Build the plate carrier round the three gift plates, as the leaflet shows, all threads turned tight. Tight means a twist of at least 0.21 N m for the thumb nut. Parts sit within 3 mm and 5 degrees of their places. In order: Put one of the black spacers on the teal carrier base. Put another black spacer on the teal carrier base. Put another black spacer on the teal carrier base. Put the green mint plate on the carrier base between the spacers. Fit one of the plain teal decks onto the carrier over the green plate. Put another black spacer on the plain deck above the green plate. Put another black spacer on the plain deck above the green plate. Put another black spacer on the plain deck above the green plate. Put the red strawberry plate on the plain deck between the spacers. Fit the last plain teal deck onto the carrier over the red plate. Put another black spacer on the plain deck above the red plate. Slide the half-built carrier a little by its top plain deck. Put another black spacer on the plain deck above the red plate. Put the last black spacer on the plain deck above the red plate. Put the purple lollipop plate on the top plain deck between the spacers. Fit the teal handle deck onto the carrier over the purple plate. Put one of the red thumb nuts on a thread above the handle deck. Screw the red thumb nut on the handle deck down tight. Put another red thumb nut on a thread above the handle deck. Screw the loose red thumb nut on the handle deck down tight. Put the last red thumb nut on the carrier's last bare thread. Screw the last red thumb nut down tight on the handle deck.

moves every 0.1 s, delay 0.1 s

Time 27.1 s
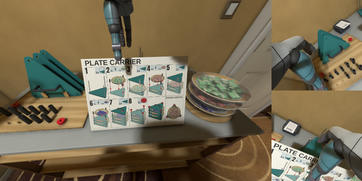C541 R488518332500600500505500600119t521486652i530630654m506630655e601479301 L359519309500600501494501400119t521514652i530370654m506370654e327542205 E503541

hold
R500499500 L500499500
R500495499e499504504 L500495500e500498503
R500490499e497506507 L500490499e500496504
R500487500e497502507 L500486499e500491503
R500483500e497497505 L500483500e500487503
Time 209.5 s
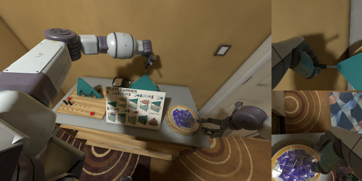C545 R611643313449571548552570451048t521524653i530592655m506593655e665555199 L527602442469585543419500441002t521458653i524426654m509445579e419532358 E522546

hold
hold
hold
hold
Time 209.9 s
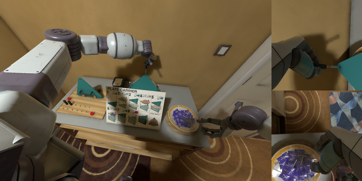C545 R611643313449571549552570451048t521524653i530592655m506593655e665555199 L527602443470585543419501441002t521458653i524426654m509445579e419532358 E522546

L499502500502500499500
L498505499504500497500e494503498
L498508499504500497500
L499508499503500497500
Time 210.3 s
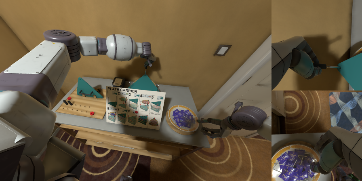C545 R611643313449571549552570451048t521524653i530592655m506593655e665555199 L527604443472584546419505441002t521458653i524426654m509445579e418533358 E522546

L500510499
L500508501
L500510501501500500500
L500516500
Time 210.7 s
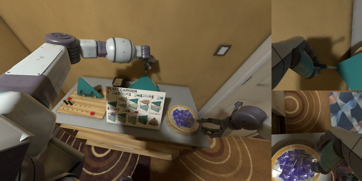C545 R611643313449571549552570451048t521524653i530592655m506593655e665555199 L526607443473584548419508441002t521458653i524426654m509445579e417536358 E522546

L500524499
L500528500e504512501
L500528500
L500521500t503492498m500499499
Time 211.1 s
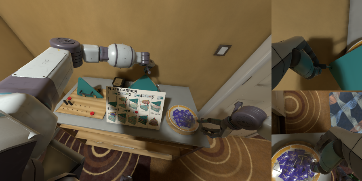C545 R611643313449571548552570451048t521524653i530592655m506593655e665555199 L526618443473584548419508441002t521458653i524426654m509445579e418541358 E522546

L500514500
L500510500
L500505500
hold
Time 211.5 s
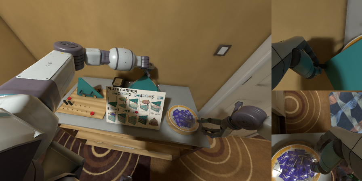C545 R611643313449571549552570451048t521524653i530592655m506593655e665555199 L526624443473584548419508441003t522458653i524426654m509444578e419544358 E522546

hold
hold
L500501499t502487496i502511497m500500501
L500500498t502485495i502513496
L499500497i502514496
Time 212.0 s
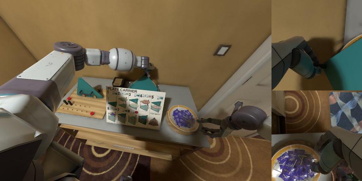C545 R611643313449571549552570451048t521524653i530592655m506593655e665555199 L526624443473584548419508441003t522458653i524426654m509444578e419545358 E522546

L499500495
L499500494
L499500493i503516494
L499500492
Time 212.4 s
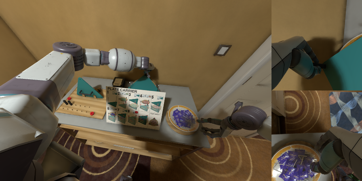C546 R611643313449571548552570451048t521524653i530592655m506593655e665555199 L526624441473583548419508441001t522455652i524424655m509444579e418545357 E522546

L497500493t501493498i503516495m500500499
L496500495t499496499i501510497
L496500496
L498500496t498509503i499492502m500501504
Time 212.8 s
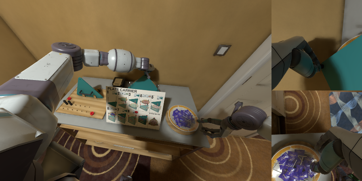C545 R611643313449571549552570451048t521524653i530592655m506593655e665555199 L526624439473583548419508442000t524448650i525433653m509444578e417545357 E522546

Lt498506503i499496502m500502515
Lt498503503i499498502
Lt500498501
Lt500495500i500503500
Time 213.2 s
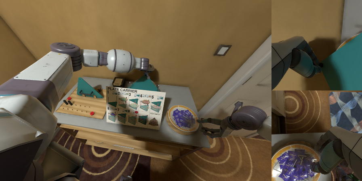C545 R611643313449571549552570451048t521524653i530592655m506593655e665555199 L526624437473584548419508441000t521454653i524429654m509446591e416545357 E522546

Lt500503500i500498500
L500500500500499499500t500508500i499493500
L502499499500498498500t500512500i499489500
L503498499501498497500t500512500i498485500
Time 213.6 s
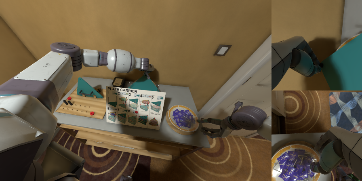C545 R611643313449571549552570451048t521524653i530592655m506593655e665555199 L526624437473584548420508441000t521455653i524429654m509446593e416545357 E522546

L504497499501497496500t500510500i499488500
L504497499501496495500t500506500i499495500
L504497500501495494500
L504498503501492491500
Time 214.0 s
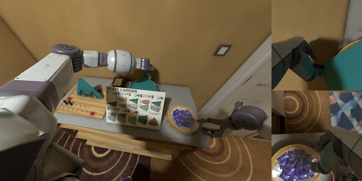C545 R611643313449571549552570451048t521524653i530592655m506593655e665555199 L527623437476585548423514437017t521467653i523414655m509446593e416547357 E522546

L504498505501490488500i500501500
L504498506502489486500
L503498506502488486500
L501498506502488486500e499514498
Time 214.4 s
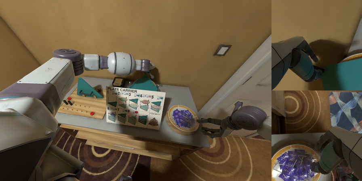C545 R611643313449571549552570451048t521524653i530592655m506593655e665555199 L529622439484587546436526428017t521468653i523415655m509446593e415553356 E522546

L499499506503489487500e499513497
L496501506503489487500e497515496
L494500507502490488500
L492504506501492492500
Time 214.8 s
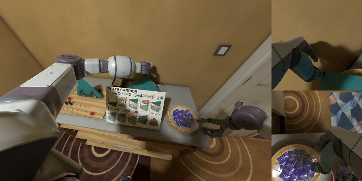C545 R611643313449571549552570451048t521524653i530592655m506593655e665555199 L530621441495588547457540419017t521468653i523415655m509446593e414559355 E522546

L493504505501495495500
L495505503501498497500
L497504501
hold
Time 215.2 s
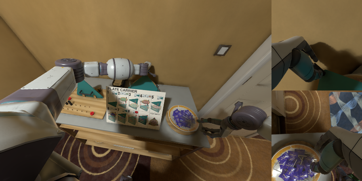C545 R611643313449571549552570451048t521524653i530592655m506593655e665555199 L527623443499588547467544416017t521468653i523415655m509446593e413563353 E522546

L499502500m499500500
hold
hold
Lt500499500
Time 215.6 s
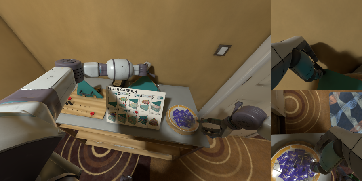C545 R611643313449571549552570451048t521524653i530592655m506593655e665555199 L526624444499588547467545417017t521468653i523416655m508446593e412563353 E522546

L500500501t500496500i500503500
Lt500495500i500504500
Lt500495500i500504500
Lt500496500i501504500
L500500500t500499500i501504500
